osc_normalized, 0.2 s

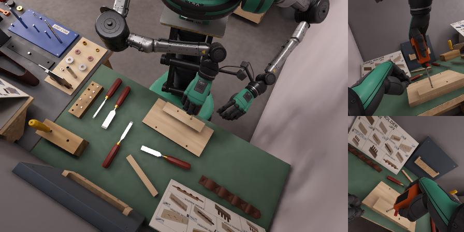R 411 100 1012, 10 0 -100, 96 -26 10, 36, tips 13 15 124, 19 65 125, 4 66 125, -14 63 121, -28 61 109. L 372 203 945, 45 -56 -69, -74 20 -64, 0, tips 13 -49 121, 22 -49 125, 3 -49 124, -13 -51 122, -28 -53 110. Base. Camera 714 62 1732, -33 -5 -94, -25 97 4

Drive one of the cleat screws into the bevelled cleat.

[-0.004, -0.001, -0.008, 0.000, 0.000, 0.000, 0.57, 0.000, 0.000, 0.000, 0.000, 0.000, 0.000, 0.000, 0.000, 0.000, 0.000, 0.000, 0.000, 0.000, 0.000, 0.000, 0.000, 0.000, 0.000, 0.000, 0.000, 0.000, 1.00, 0.000, 0.000, 0.000, 0.000, 0.000, 0.000, 0.000, 0.000, 0.000, 0.000, 0.000, 0.000, 0.000, 0.000, 0.000, 0.000, 0.000, 0.000]
